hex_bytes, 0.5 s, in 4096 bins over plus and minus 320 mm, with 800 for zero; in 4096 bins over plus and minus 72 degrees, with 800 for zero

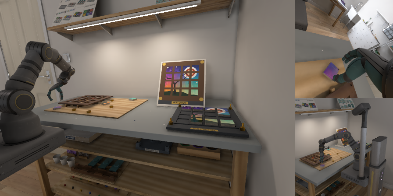R -648 191 996, 0 100 0, -96 0 -27, 52, tips 13 7 104, 18 72 105, 3 72 105. Base. Camera 273, -1 22 98, 100 6 0

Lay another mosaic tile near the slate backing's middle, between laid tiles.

7F680D88A8018007E44A87FF7F28008008128008008128008007FE800
